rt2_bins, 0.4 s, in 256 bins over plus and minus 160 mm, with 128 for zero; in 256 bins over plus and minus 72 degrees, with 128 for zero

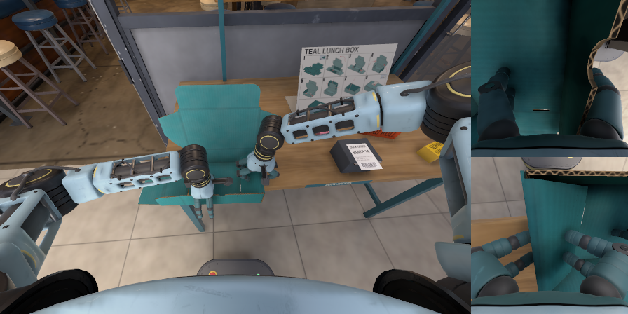R 418 -68 827, 0 10 -99, -3 99 10, 37, tips 19 -27 111, 19 27 111, -19 27 112, -19 -28 112. L 359 99 792, 3 0 -100, -100 -2 -3, 112, tips 19 66 131, 19 -66 131, -19 -66 131, -19 66 131. Base. Head 0 54. Camera 123 -1 1356, 58 0 -81, 0 -100 0

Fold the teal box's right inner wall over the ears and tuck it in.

0 127 125 119 127 129 128 195 128 131 127 128 121 125 128 121 125 128 133 127 128 128 128 128 128 128 1 128 128 128 128 128 128 128 128 128 128 128 128 128 128 128 128 128
